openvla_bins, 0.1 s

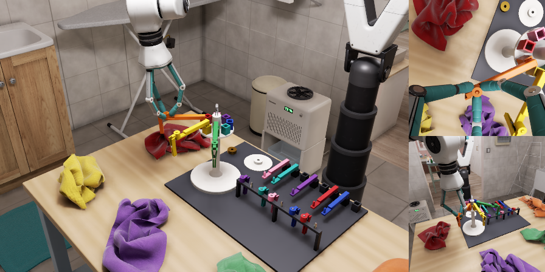R -104 -62 1170, 13 84 53, 53 40 -75, 12, tips 0 -12 199, 11 6 199, -11 6 198. Base. Camera 803, 0 -84 -54

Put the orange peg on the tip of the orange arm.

128 128 128 128 128 128 0 128 127 128 129 129 129 126 129 129 128 128 128
